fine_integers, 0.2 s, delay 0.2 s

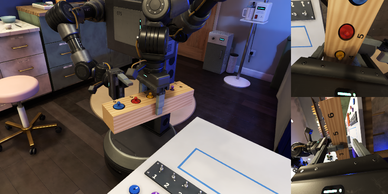R 437 306 120, 26 97 0, 0 0 -100, 82. L 431 399 121, 0 0 -100, -26 -96 0, 75. Camera 876 751 482, -66 -56 -51, -66 75 3
43706,30564,11971,-15604,2054,-2042,8200,43132,39939,12128,-31096,4155,39,7496

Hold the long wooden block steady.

44633,33985,12185,-15566,2186,-2045,8200,43097,39881,12398,-31089,4158,35,6492
